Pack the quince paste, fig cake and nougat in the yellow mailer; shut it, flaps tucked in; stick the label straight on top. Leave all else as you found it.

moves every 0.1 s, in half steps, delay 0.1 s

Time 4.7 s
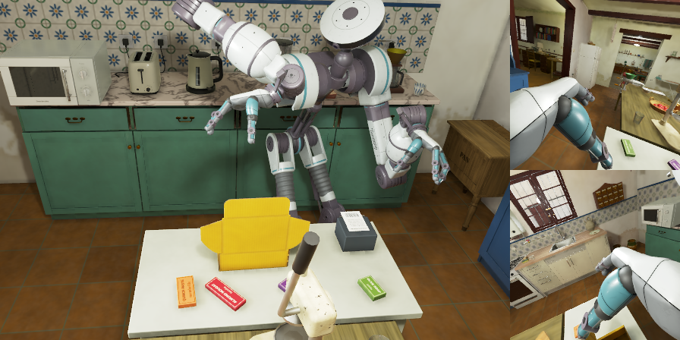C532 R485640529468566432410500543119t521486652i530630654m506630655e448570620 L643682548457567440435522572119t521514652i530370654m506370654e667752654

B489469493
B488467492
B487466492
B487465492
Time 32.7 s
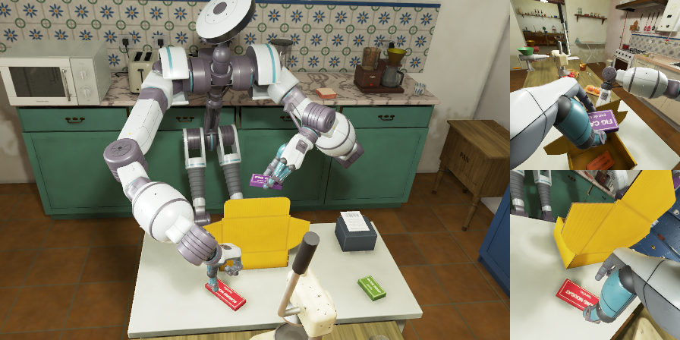C532 R487738474505600496567500575043t521514653i522602655m509554593e401676539 L516678522442582499504504600029t524475654i522407655m509444579e602704621

L473598532503484499500
L478604518503484499500
L480606508503484499500
L485606499503486499500
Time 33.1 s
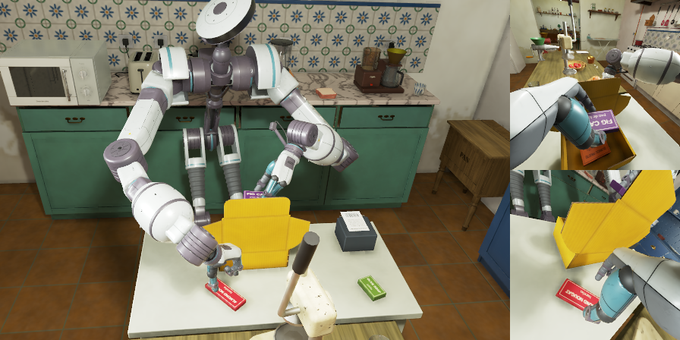C532 R487738474505600496567500575043t521514653i522602655m509554593e401676539 L511700528443582494492502600029t524475654i522407655m509444579e601716634

L487606494503486499500
L490598488503488499500
L494586486503492499500
L497564488501494498500
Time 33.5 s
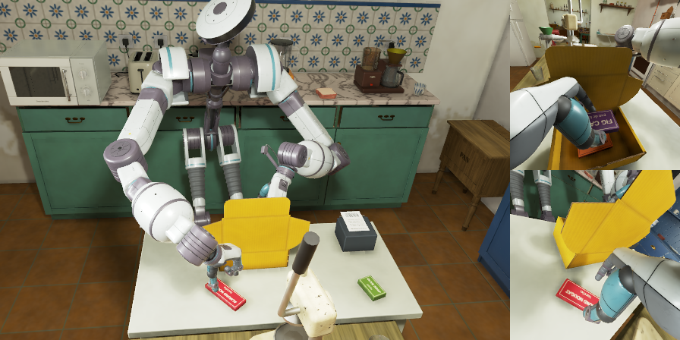C532 R487738474505600496567500575043t521514653i522602655m509554593e401676539 L508721526444582490482500598029t524475654i522407655m509444579e596727642

L497540492
L499516497
L500504500
hold
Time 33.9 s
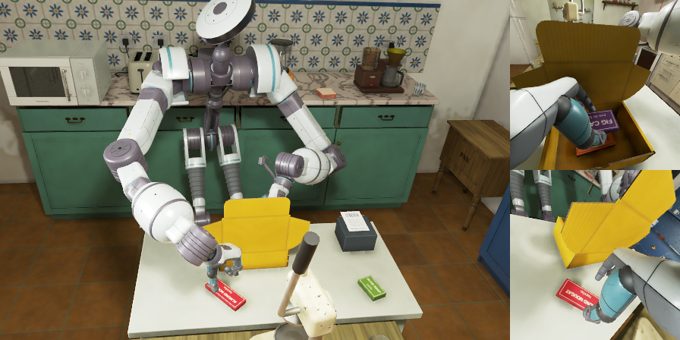C532 R487738474505600496567500575043t521514653i522602655m509554593e401676539 L508729525445583489481500598029t524475654i522407655m509444579e593730644

Lt500486497
L500500500e505496498
L501510498e504498502
L502522496e499504506
L500536496e494510513
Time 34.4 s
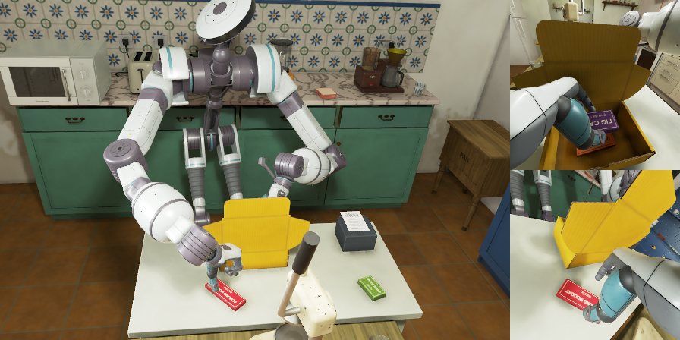C532 R487738474505600496567500575043t521514653i522602655m509554593e401676539 L508730524445583489480500598029t523475653i522407655m509444579e593730645

L500546496e492514516
L501556498e492516521
L500560500e490518524
L500550500e493514519
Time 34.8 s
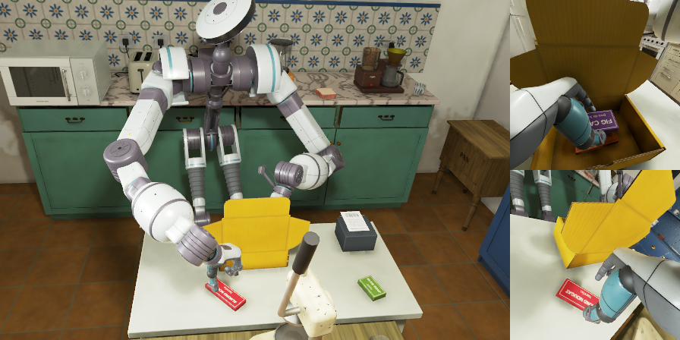C532 R487738474505600496567500575043t521514653i522602655m509554593e401676539 L508740524445583489481500598028t523475653i522407655m509444579e592733648

L500536500t500491499i501509499e496508513
L500526500t500497500i500503500
L500516500t500501500i500499500
hold
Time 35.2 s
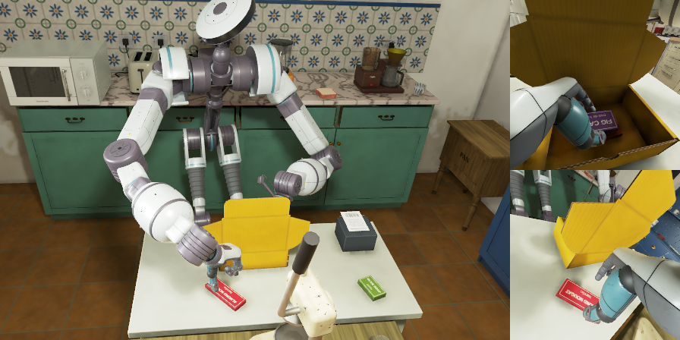C532 R487738474505600496567500575043t521514653i522602655m509554593e401676539 L508749524445583489481500598029t523475653i521407655m509444579e591735651

Li500499500
Lt500501500
L500502500t500503500i500498500
L500502500t499506500i500496500m500501504
Lt499506500i500495500m500500507
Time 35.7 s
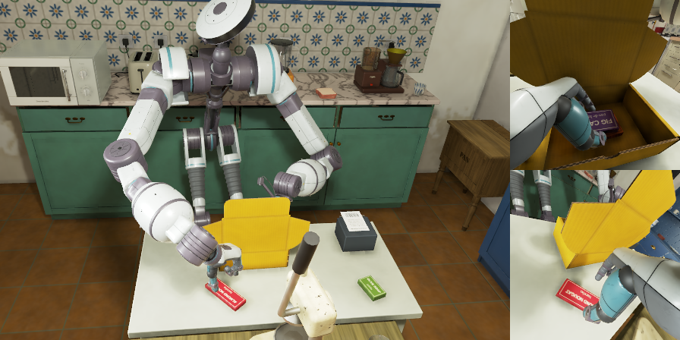C532 R487738474505600496567500575043t521514653i522602655m509554593e401676539 L508749524445583489481500598033t523478653i521404655m509444579e590735651

Lt499503500i500498500m500500507
R500506500 L500494500i500501500m499500508
R502514501500498500500 L500484500t499500500m499500506
R501528503t500503500i500497500 L500464500m500501506
